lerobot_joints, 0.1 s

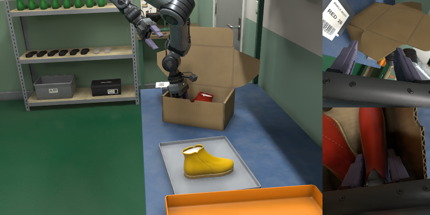R joints 58 18 -115 81 -54 -40 12, 394 -136 54, 21 -17 -96, -63 -78 0, 43. L joints 6 77 -54 124 -8 3 -46, 355 188 281, 42 -74 -53, 26 -46 85, 68. Torso joints 644. Base. Camera 0 -1460 653, 20 90 -39, 97 -23 -4
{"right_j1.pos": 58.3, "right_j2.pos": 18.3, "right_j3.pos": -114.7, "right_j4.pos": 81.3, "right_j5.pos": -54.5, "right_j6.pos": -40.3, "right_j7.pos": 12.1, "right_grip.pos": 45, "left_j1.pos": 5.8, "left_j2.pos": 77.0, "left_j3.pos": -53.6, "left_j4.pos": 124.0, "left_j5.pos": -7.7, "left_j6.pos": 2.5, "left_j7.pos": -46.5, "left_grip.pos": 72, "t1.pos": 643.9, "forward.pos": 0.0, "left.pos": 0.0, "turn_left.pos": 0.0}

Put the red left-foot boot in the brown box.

{"right_j1.pos": 58.3, "right_j2.pos": 18.2, "right_j3.pos": -114.7, "right_j4.pos": 81.2, "right_j5.pos": -54.5, "right_j6.pos": -40.3, "right_j7.pos": 12.2, "right_grip.pos": 61, "left_j1.pos": 5.8, "left_j2.pos": 77.0, "left_j3.pos": -53.6, "left_j4.pos": 124.0, "left_j5.pos": -7.7, "left_j6.pos": 2.5, "left_j7.pos": -46.5, "left_grip.pos": 72, "t1.pos": 643.9, "forward.pos": 0.0, "left.pos": -0.1, "turn_left.pos": 0.0}
